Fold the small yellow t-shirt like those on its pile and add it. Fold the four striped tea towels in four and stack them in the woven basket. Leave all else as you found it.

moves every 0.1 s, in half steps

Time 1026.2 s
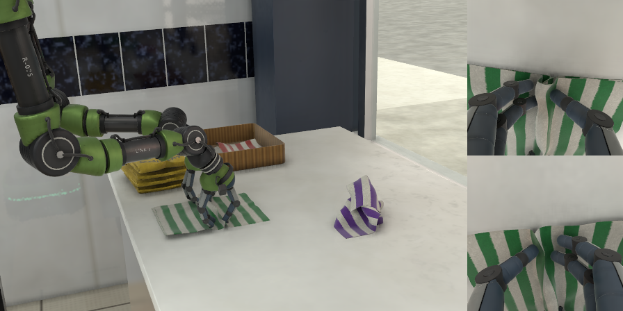C518 R483659600497600505404499472018t500483646i512524647m488514647e399589541 L471659638501600495595501530015t500515646i512477646m488487647e369589639

Rt500506500i500495500m500494500 L498504501t500495500i500504501m500506500
Rt500506500i500495500m500494500 Lt500495500i500505501m500506500
Rt500502500i500495500m500494500 L498506501t500494499i500505500m500507499
Rt500501499i500499499m500494499 Lt500493499i500506500m500507499
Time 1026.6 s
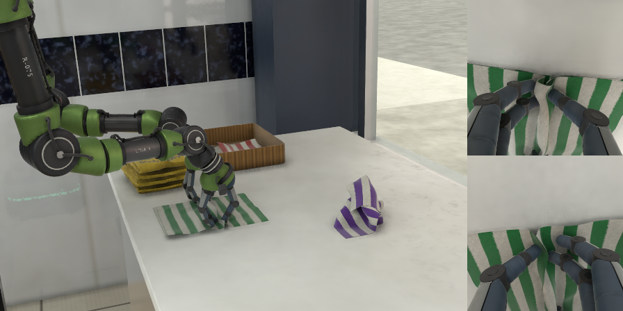C518 R483659600498600505404499472012t500486647i512523647m488509648e399589542 L471659638501600495595501530010t500512646i512480647m488490648e369589639

R495506497m500493499 L498506501t500498499i500506500m500503499
Ri500499500m500493499 Li500506500
R498506499i500500501m500493499 Li500506500
Rt500508497i500495499m500494497 L496504501t500496499i500502500m500503499
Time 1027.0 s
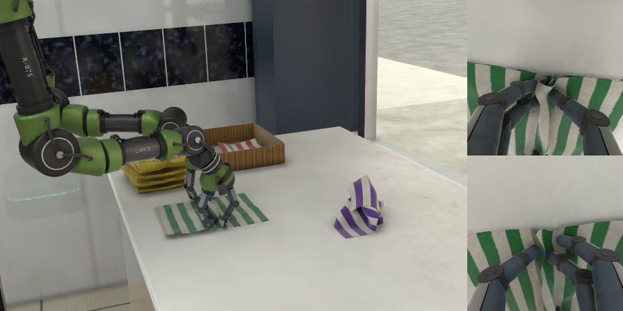C518 R483659600497600505404499472012t500485646i512523647m488504648e399589541 L471659638501600495595501530009t500513646i512484647m488490647e369589639

R498508499t500518492i500488496m500488493 Lt500487495i500508497m500510496
Rt500525487i500481493m500482489 Lt500478489i500515493m500517492
Rt500523487i500483494 Lt500474485i500519491m500521489
R497504497i500488496 L496504499i500515493m500520490
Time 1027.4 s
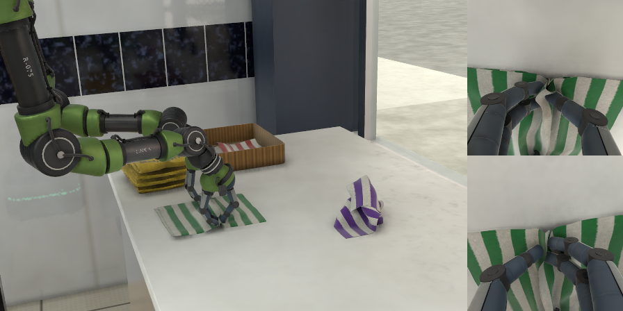C518 R483660601497600505404499471000t500490644i512511643m488504646e399589541 L471659638501600494595501530000t500508644i512490644m488492646e368589639

Rt500521489 Lt500478487i500513495m500519491
R497504497i500493498 L496506499
R497506497
hold
hold
hold
hold
hold
R497508497
hold
R497506497
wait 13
R497488497 L496488499
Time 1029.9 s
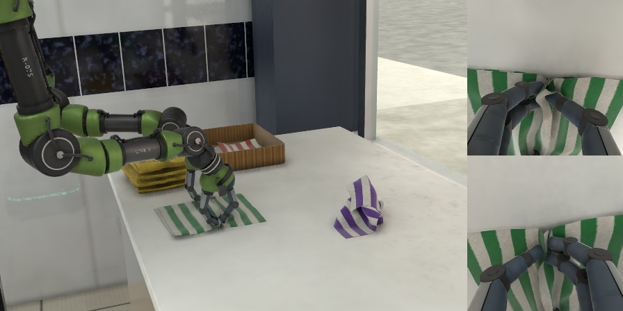C518 R483660601498600505404499471000t500490644i512511643m488504646e399589541 L471659638501600495595501530000t500508644i512491644m488493646e368589639

R497470497 L496470499
R498452499 L496454499
R498442499i500492497m500481491 L498444499t500479488
R496438499499500498500 L498442499
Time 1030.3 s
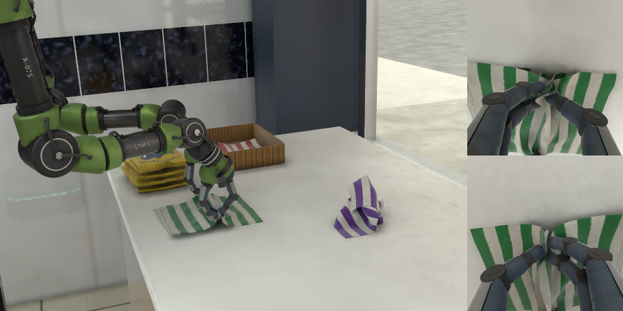C518 R483653600497600505404499471000t500491644i512511643m488504646e398589541 L471652638501600495595501530000t500507644i512492644m488493646e367589639

R496438499499502498500 L498440499502498499500
R498438499 L498440499
R499438498501502496500 L498440501501496498500
R499438498501502496500 L498440501
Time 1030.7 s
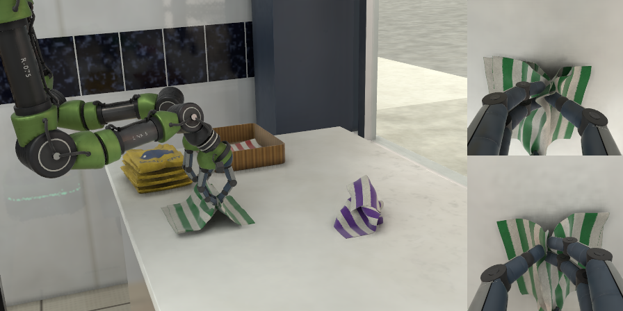C518 R482643600499600505404500472000t500491644i512511643m488505646e398589540 L471643638502600495595500531000t500507644i512492644m488493646e367589639

R498438499501502496500 L498438501501496496500
R498438499501502496500 L498438501
R498438499 L498438499501496496500
R500438500501502496500 L498438499
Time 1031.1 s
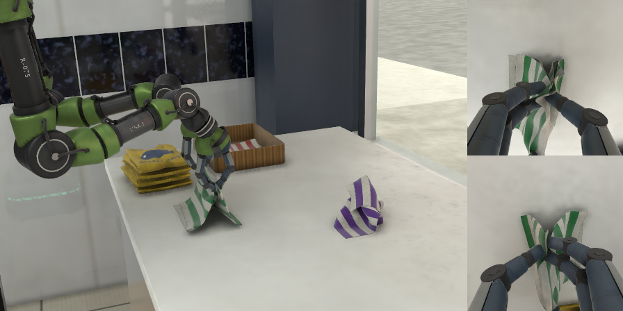C518 R482634600501600506404503473000t500491644i512511643m488505646e397589540 L471634638504600496594497533000t500507644i512492644m488493646e366589639

R500438500 L500438500503496495500
R500438500501504496500 L500438500
R498438499 L500438500503496495500
R498438499501502496500 L498438499
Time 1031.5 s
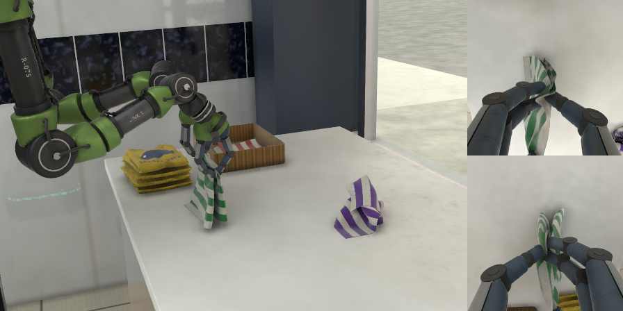C518 R482624601503600506403505475000t500491644i512511643m488505646e397589540 L471624638507600497594495535000t500507644i512492644m488493646e367589639

R498442499501502496500 L498440499501498496500
R498456499t500520489 L498456501
L498474501
hold
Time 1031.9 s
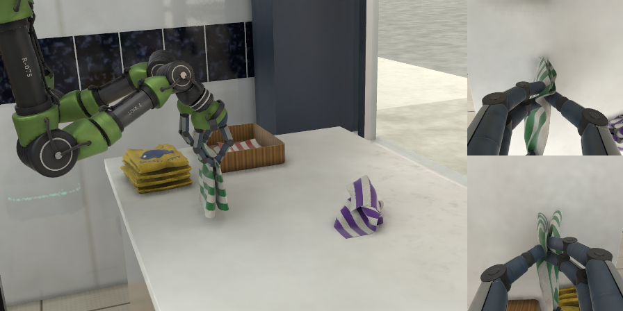C518 R482618600505600507403507475000t500491644i512511643m488505646e398589541 L471618638508600497593493535000t500507644i512492644m488493646e368589639

hold
hold
hold
hold
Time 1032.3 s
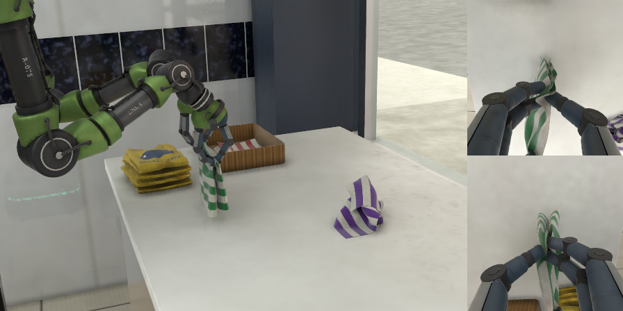C518 R482618601505600506403507475000t500491644i512511643m488505646e398589541 L471617638508600497593493535000t500507644i512492644m488493646e368589639

hold
R518478505503502495500 L519478507503498495500
R539456512505502488500 L539456512503498489500
R557436519506502484500 L557438519506496484500
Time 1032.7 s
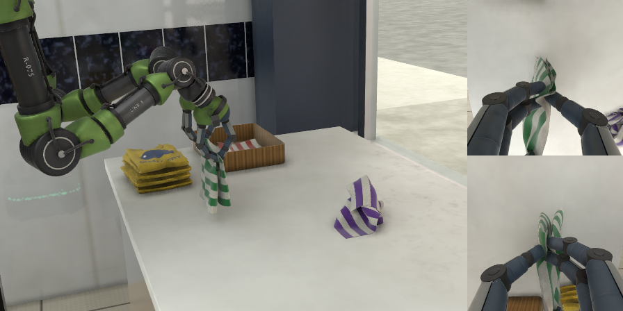C518 R486614602508599508403510476000t500491644i512511643m488505646e399589542 L474614639511599498593490536000t500507644i512492644m488493646e370589639

R564430521507502481500 L564432519505496482500
R566428521507504481500 L566430521507496479500
R566428521507504481500 L564430521507498479500
R566430521507504481500 L567432523507498479500
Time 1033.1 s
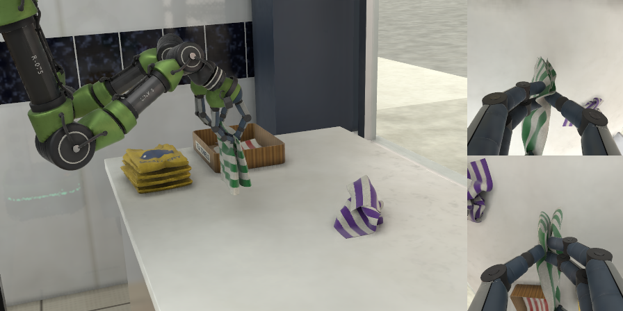C518 R497603605518598511404520478000t500492644i512511643m488505646e406587546 L485603643521598502591480537000t500507644i512492644m488493646e377587639

R569436522505502482500 L571436524505498482500
R575446524505502482500 L575446524506498484500
R582452527505500482500 L582452527506498484500
R586458525506500484500 L585458528506498484500
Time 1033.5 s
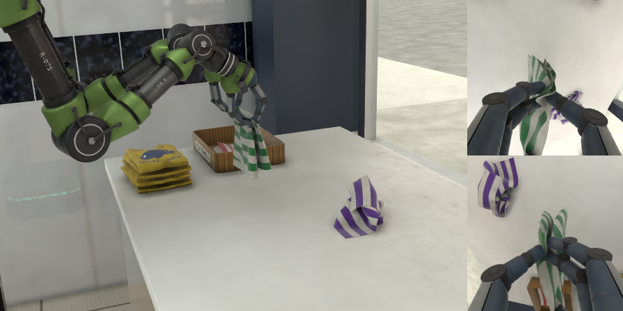C518 R509595609527595514407529480000t500492644i512511643m488505646e413585552 L498595647530595505588471537000t500507644i512492644m488493646e386585639

R586460525504500484500 L587460527504500484500
R586460525504502484500 L585460528504500484500
R584460526504502484500 L585460528504500484500
R584458526506502484500 L585460528506498484500
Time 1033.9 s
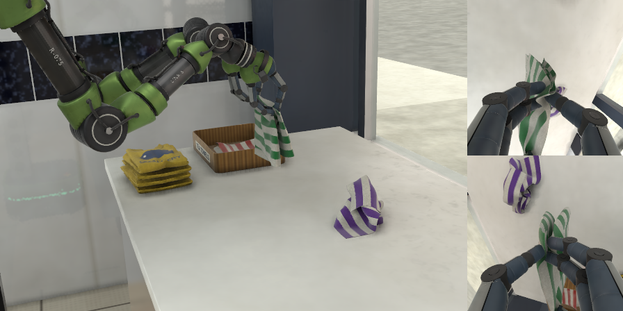C518 R523589613534593516409537481000t500492644i512511643m488505646e422581557 L512589651537593507586463536000t500507644i512492644m488493646e396581640

R584460526506502484500 L585460528506498484500
R586460525506502484500 L585460528506498484500
R582462525506500484500 L580462527504500484500
R559470519 L558470521503500489500
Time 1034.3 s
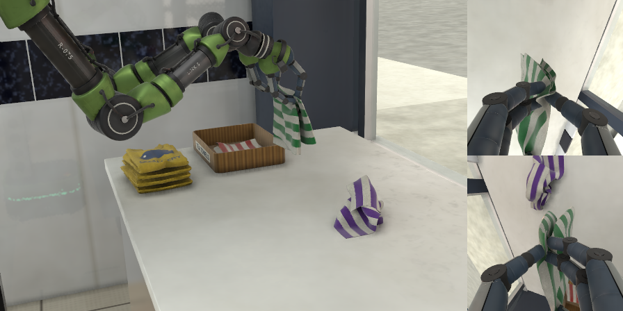C518 R537583618541589518412544482000t500492644i512511643m488505647e430577561 L525583655544589509582456536000t500507644i512492644m488493646e405576641

R534482509502500493500 L532482512
hold
hold
hold
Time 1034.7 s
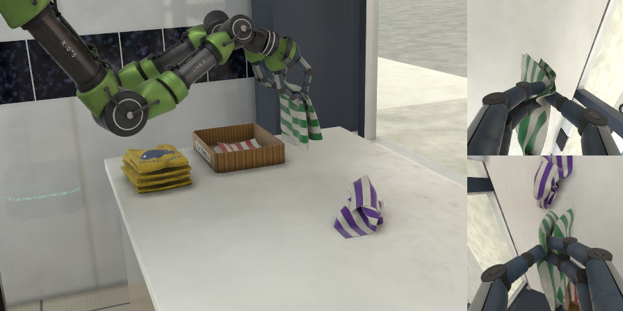C518 R540582619543588519413546483000t500492644i512511643m488505647e433575562 L528582656546588510581454536000t500507644i512492644m488493646e408574642

R498498499m500480490
hold
B500502500
B500507500
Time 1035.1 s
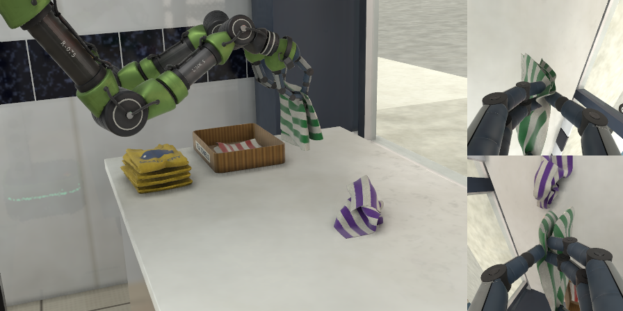C518 R540582619543588519413546483000t500492644i512511643m488505647e433575562 L528582656546588510581454535000t500507644i512492644m488493646e408574642

B500516500
B500525500
B500534499
B500542499
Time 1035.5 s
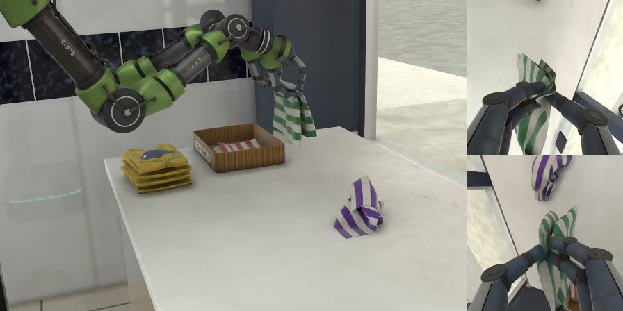C518 R536582629543588519413546483000t500492644i512511643m488505647e430575571 L525582667546588510581454535000t500507644i512492644m488493646e405574651

B500550499
B500556500
B501561499
B501564499
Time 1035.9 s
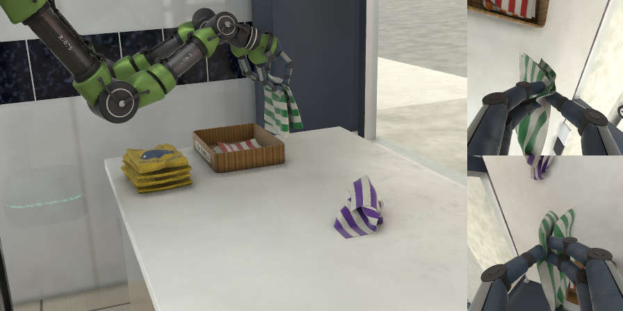C518 R529582652543588519413546483000t500492644i512511643m488505647e423575593 L518582689546588510581454535000t500507644i512492644m488493646e399574672

B500567499
B500569500
B500570499
B500569499
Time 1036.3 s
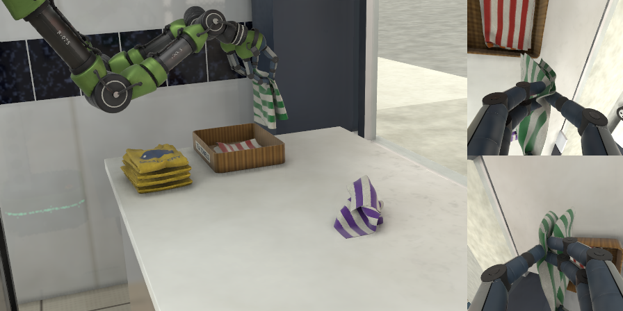C518 R521582679543588518413546483000t500492644i512511643m488505647e415575620 L509582717546588510582454535000t500507644i512492644m488493646e391574699

B500566499
B500563500
B500558499
B500552499
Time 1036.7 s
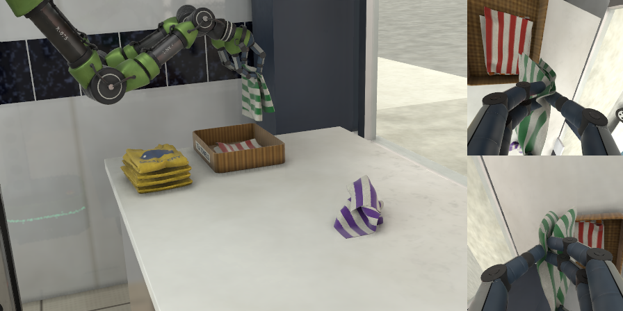C518 R513582704543588518413546483000t500492644i512511643m488505647e407575645 L502582741546588509582454535000t500507644i512492644m488493646e383574725

B501545499
B500538500
B500530500
B500521500
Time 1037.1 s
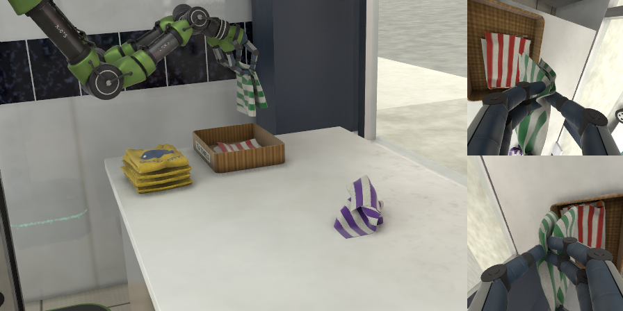C518 R509582718543588518413546483000t500492644i512511643m488505647e402575661 L498582756546588509582454535000t500507644i512492644m488493646e378574740

B500512500
hold
hold
hold
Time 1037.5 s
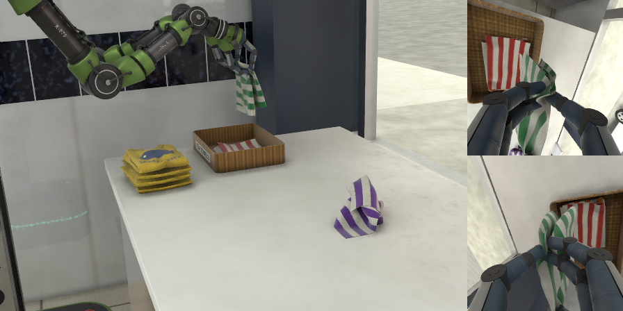C518 R508582719543588518413546483000t500492644i512511643m488505647e401575664 L497582757546588509582454535000t500507644i512492644m488493646e377574743

hold
hold
hold
R496502501 L496502501
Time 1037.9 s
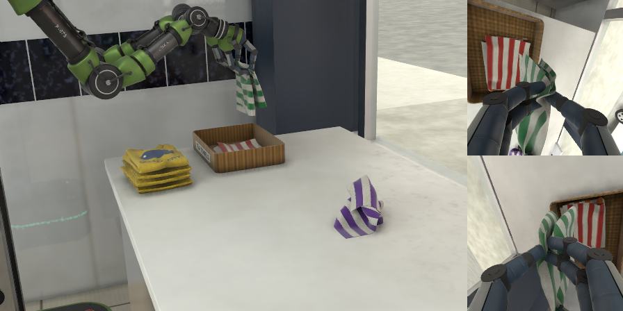C518 R508582719543588518413546483000t500492644i512511643m488505647e401575664 L497582757546588509582454535000t500507644i512492644m488493646e377574743

R498512499e502512501 L498512499e504512501
R497530497e502530501 L497530497e504530501
R499548496e502546501 L498548499e502546501
R499564498e500556500 L498564499e500556500
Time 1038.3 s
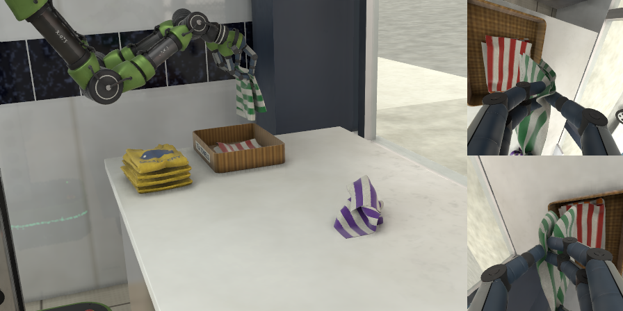C518 R508587719543588518413546483000t500492644i512511643m488505647e401578664 L497587757546588509582454535000t500507644i512492644m488493646e377578743

R498566501e500558500 L498566501e500558500
R498564501e500558500 L498564501e500558500
R498558499e502556501 L498558501e502556501
R498554499e502556501 L498554499e504556501
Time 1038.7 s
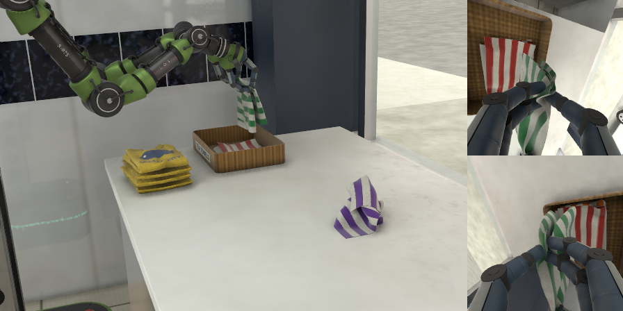C518 R508597719543588518413546483000t500492644i512511643m488505647e401588663 L497597757546588509582454535000t500507644i512492644m488493646e376587743

R498552499e504556501 L498552499e504556501
R498544499e507554504 L498544501e507554502
R498528499e507540504 L498528501e507540502
hold
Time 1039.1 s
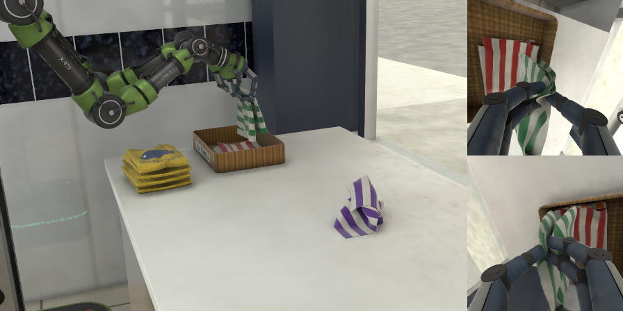C518 R508604719543588518413546483000t500492644i512511643m488505647e401596664 L497604757546588509582454535000t500507644i512492644m488493646e377596743

hold
R498500499
hold
hold
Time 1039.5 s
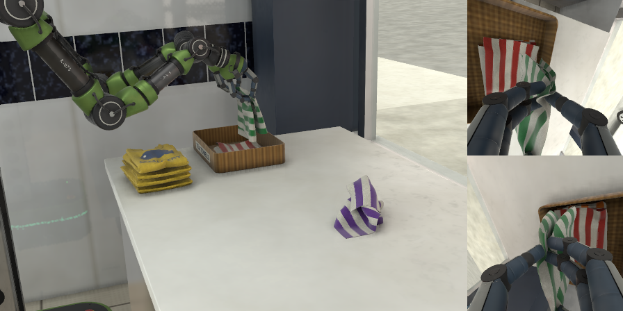C518 R508604719543588518413546483000t500492644i512511643m488505647e401597664 L497604757546588509582454535000t500507644i512492644m488493646e377597743

hold
hold
hold
hold
hold
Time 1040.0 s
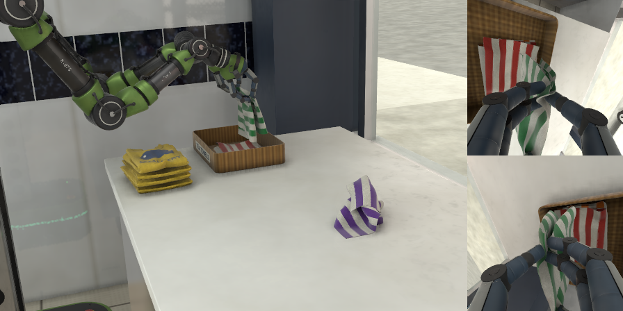C518 R508604719543588518413546483000t500492644i512511643m488505647e401597664 L497604757546588509582454535000t500507644i512492644m488493646e377597743

hold
hold
hold
hold
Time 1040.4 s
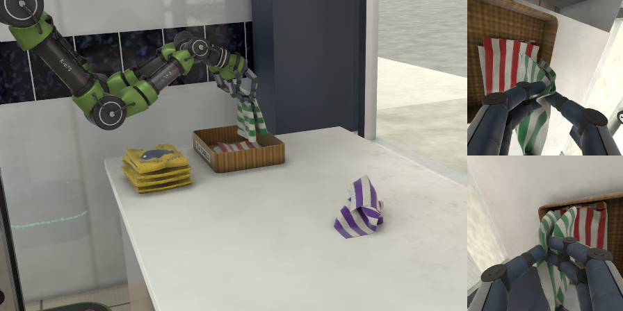C518 R508604719543588518413546483000t500492644i512511643m488505647e401597664 L497604757546588509582454535000t500507644i512492644m488493646e377597743

hold
hold
R515498508501500498500 L513498509501500498500
R532498518501500496500 L530498518501500496500
R547498526502500493500 L545498527502498493500
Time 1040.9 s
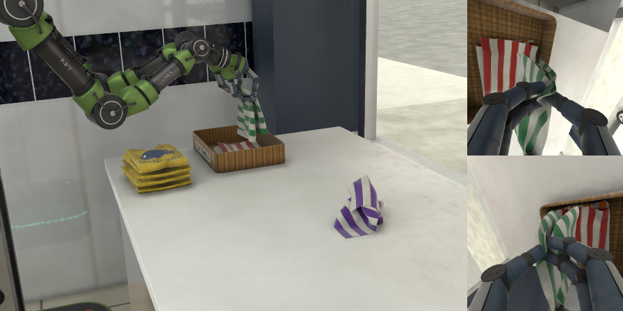C518 R510604720544588518413547483000t500492644i512511643m488505647e402596664 L499604758547588510581453535000t500507644i512492644m488493646e378596744

R554498530502498493500 L552498531502498493500
R555496532502498491500 L553498533502498491500
R555496532502498491500 L553496533502498491500
R554496530502500491500 L550496531502498491500
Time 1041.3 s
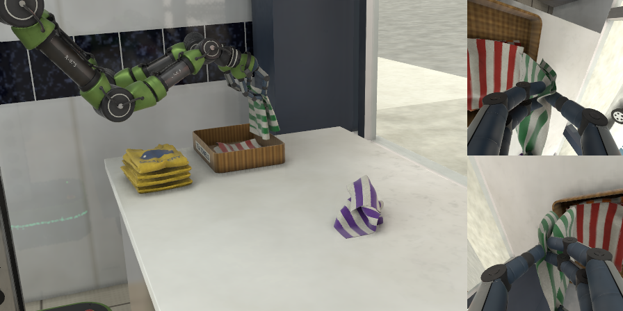C518 R519604725547586519415550483000t500492643i512511643m488505647e408592668 L508604763550586511579450535000t500507644i512492644m488493646e383592745

R554496530504500491500 L552496529502498491500
R554502528 L552502529502498493500
R555510524502500493500 L553508526502500493500
R554516520503500495500 L554516522502500493500
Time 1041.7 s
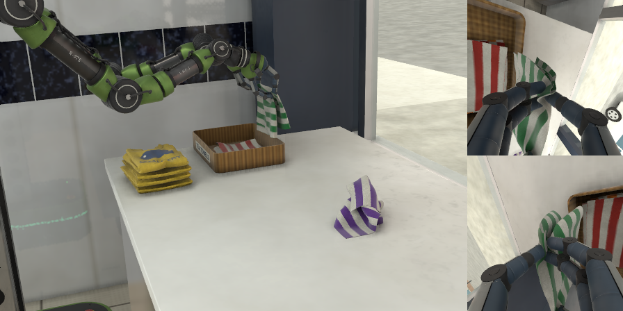C518 R528605730550584521417553484000t500492643i512511643m488505647e413586671 L516605767553584512577447535000t500507644i512492644m488493646e389588747

R555520518502500493500 L554522520
R555522518 L555522518503500495500
R552526516 L551526517503500495500
R536534511 L534534511
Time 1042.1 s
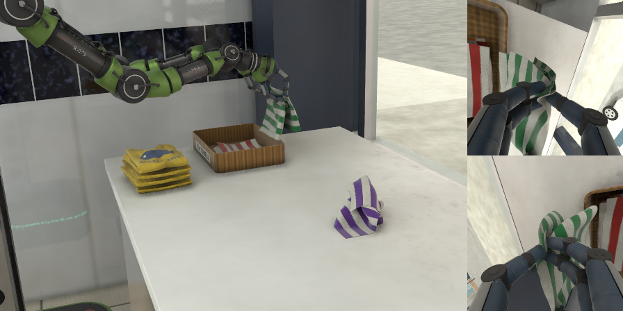C518 R537608733552583521418556484000t500492643i512511643m488505647e419580674 L525608770555583513576444534000t500507644i512492644m488493646e395581748

R516546504 L516546506499500498500
R498556499 L500556500
R491558496500500500500 L491558498499500502500
R491542496 L489542497
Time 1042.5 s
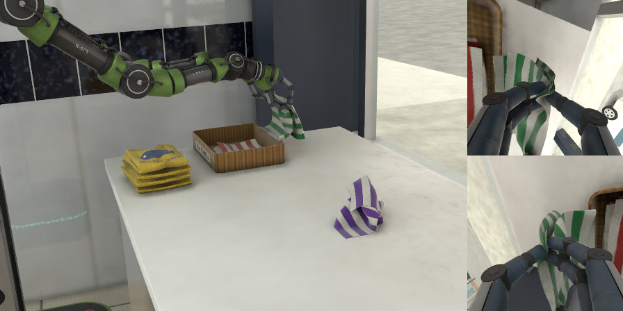C518 R539616734552583521418556484000t500492643i512511643m488505647e421578674 L528616771555582513575444535000t500507644i512492644m488493646e397580749

R493524498 L491524498
hold
hold
hold
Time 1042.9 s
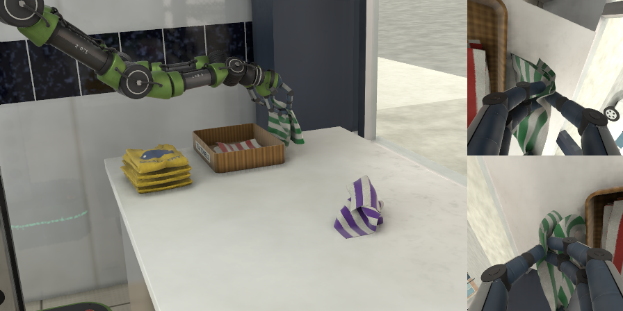C518 R539620734552583521418556484000t500492643i512511643m488505647e421578674 L527620771554583513576445535000t500507644i512492644m488493646e396580749

hold
hold
hold
R496496495
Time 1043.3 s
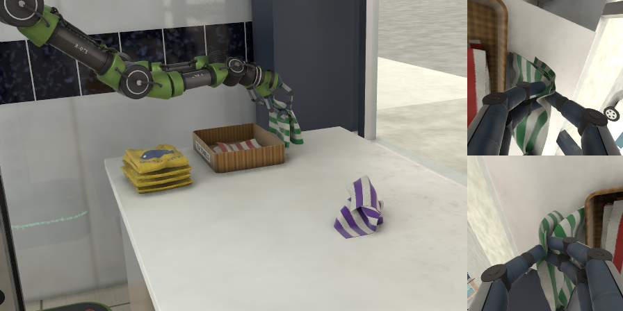C518 R539620734552583521418556484000t500492643i512511643m488505647e421578674 L527620771554583513576445535000t500507644i512492644m488493646e396580749

L496496499
hold
R496494495
L496496501
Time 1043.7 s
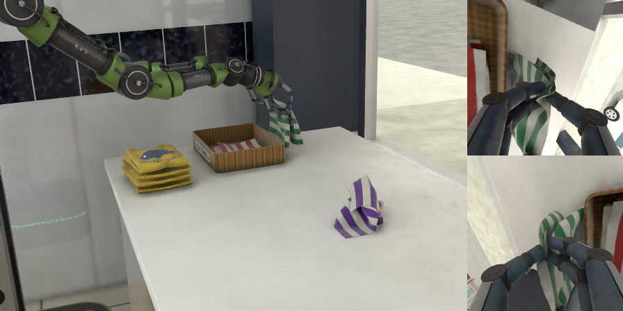C518 R539620733552583521418556484000t500492643i512511643m488505647e420578674 L527620771554583513576445535000t500507644i512492644m488493646e396580749

R497496497
hold
hold
hold
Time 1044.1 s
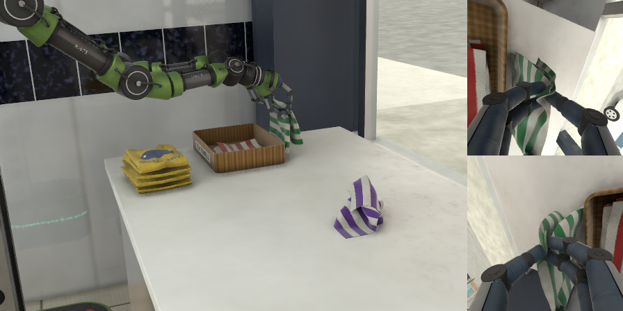C518 R539620733552583521418556484000t500492643i512511643m488505647e420578674 L527620771554583513576445535000t500507644i512492644m488493646e396580749

hold
hold
hold
hold
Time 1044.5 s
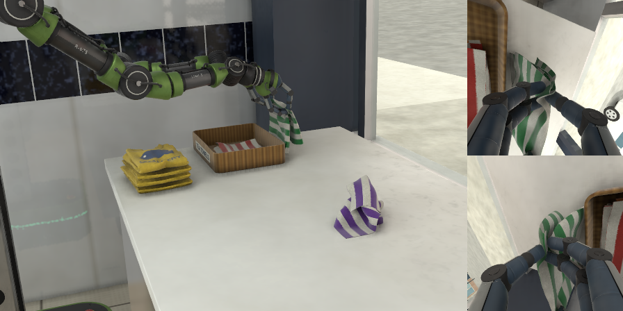C518 R539620733552583521418556484000t500492643i512511643m488505647e420578674 L527620771554583513576445535000t500507644i512492644m488493646e396580749

R486504494499500502500 L484504496
R474512489499500504500 L473512493499500502500
R463520488498500507500 L463520488499500504500
R458522485 L459522487497500505500
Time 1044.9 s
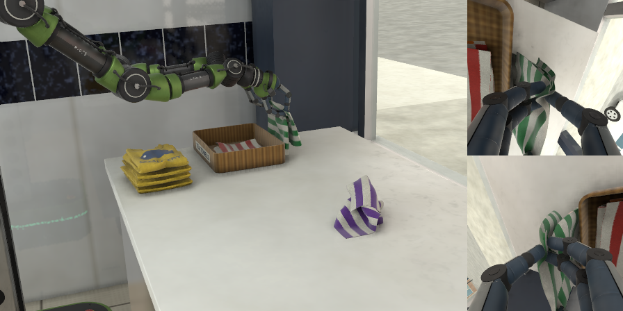C518 R536621733551584521417554484000t500492643i512511643m488505647e418581673 L524621770554583512576446535000t500507644i512492644m488493646e394583748

R456524485497500505500 L459524487500500506500
R458524485497500505500 L459524487498500507500
R459524487498500507500 L459522487
R459524487498500507500 L459524487498500507500
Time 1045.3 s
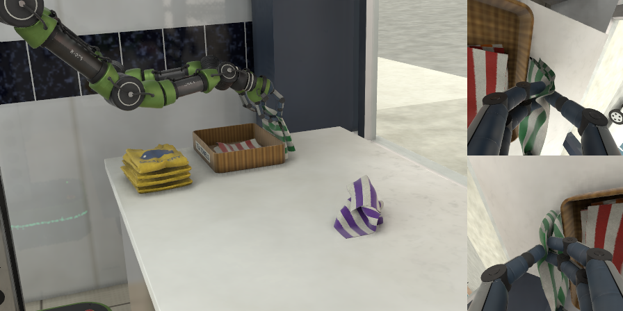C518 R530625731548585520416551483000t500492643i512511643m488505647e414586671 L518625768551585512578449535000t500507644i512492644m488493646e389587747

R459522487498500507500 L459522487498500507500
R458522485498500507500 L457522487498500507500
R458520485498500509500 L457520487498500509500
R458520485496500509500 L457520487496500509500
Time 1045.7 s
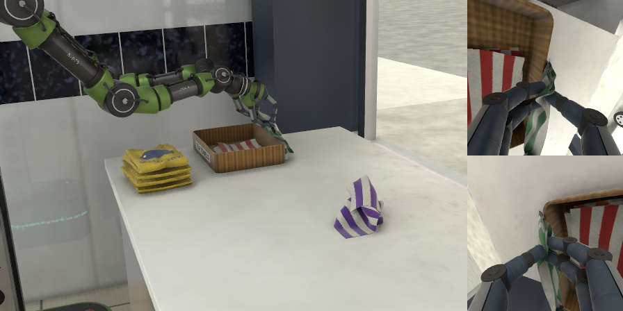C518 R524629729545587519414548482000t500492643i512511643m488505647e410590669 L512629766548587511580452536000t500507644i512492644m488493646e384592747

R458518485496500509500 L459518487496500509500
R458520485496498509500 L457520487496500509500
R456518485496498509500 L457518487496500509500
R456520485497500511500 L457520487496500509500
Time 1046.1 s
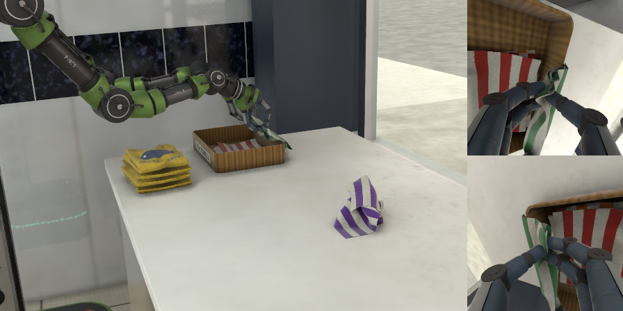C518 R517632726540590518412543481000t500492643i512511643m488505647e406594667 L506632764543590509582457537000t500507644i512492644m488493646e380595746

R457518487497500511500 L457518487497500511500
R459520487497500511500 L457520487497500511500
R459518487495500512500 L459518487497500513500
R458518485496500514500 L459520487496502514500
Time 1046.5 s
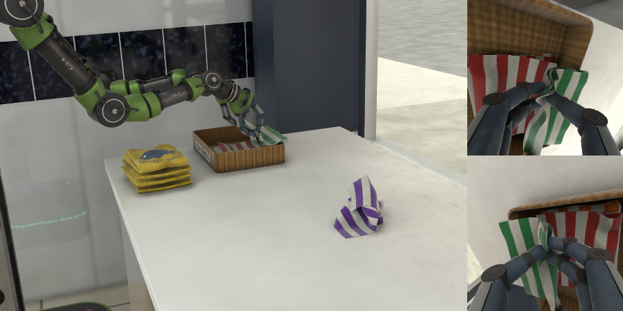C518 R511636725535592516409537480000t500492643i512511643m488505647e402596665 L499636762538592507585462537000t500507644i512492644m488493646e376597745

R458518485496500516500 L459518487496502516500
R458518485496498516500 L457518487494502516500
R458518485494498516500 L459518487494500516500
R459520487494498516500 L459520487494500516500
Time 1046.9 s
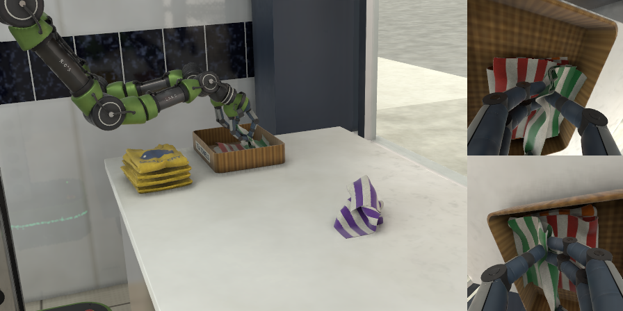C518 R504639722527595514407530479000t500492643i512511643m488505647e400598664 L493639760530595505588470537000t500507644i512492644m488493646e374599745

R461522486493500519500 L461522486495500518500
R463524488493500519500 L463524488495502518500
R466526489493500521500 L466524489493502521500
R468526488495498518500 L468526490493502519500
